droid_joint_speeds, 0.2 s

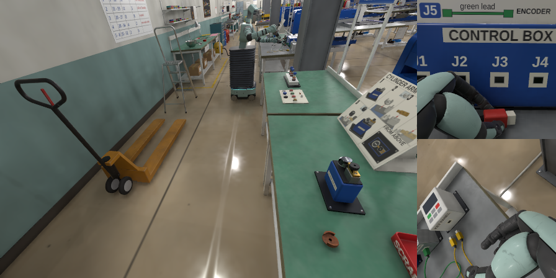R joints 9 81 16 98 -91 78 -111, 496 -400 225, 28 93 -25, 51 -36 -78, 17, tips 13 19 104, 13 60 105, 5 37 62. L joints 37 39 -27 81 -157 23 -116, 668 202 13, 44 -66 -61, -90 -35 -27, 5, tips 14 -27 104, 13 -52 105, 6 -37 55. Torso joints 200. Base. Camera 180 -3230 600, -24 77 -59, 97 21 -11

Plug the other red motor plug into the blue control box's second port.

[0.00, 0.00, -0.01, 0.00, 0.00, 0.00, -0.01, 0.80, 0.000, 0.000, 0.000, 0.000, 0.000, 0.000, 0.000, 0.000, 0.000, -0.50, -0.77, 0.97, 0.44, -0.56, 0.66, -0.87, 1.00, 0.004, -0.014, -0.006, 0.001, 0.013, -0.006, 0.000, -0.005, -0.004, 0.002, 0.000, 0.000, 0.00]
